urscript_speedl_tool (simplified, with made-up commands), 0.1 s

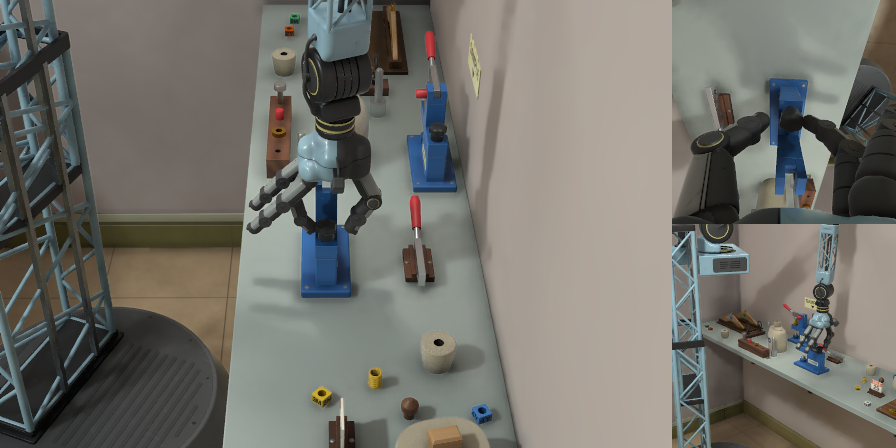R 5 1002 1311, -1 100 1, -100 -1 -1, 43, tips 0 -32 176, 30 124 157, 0 35 179, -30 124 157. Base. Camera 1136, 1 61 79, 100 -1 0

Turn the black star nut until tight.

speedl(in_tool([-0.041, -0.037, 0.000, 0.00, 0.00, 0.00]), a=5)
rq_move(210)
set_thumb([0.000, 0.000, 0.000])
set_index([0.000, 0.000, 0.000])
set_middle([0.000, -0.010, 0.000])
set_ring([0.000, 0.000, 0.000])
set_base([0.000, 0.000, 0.00])
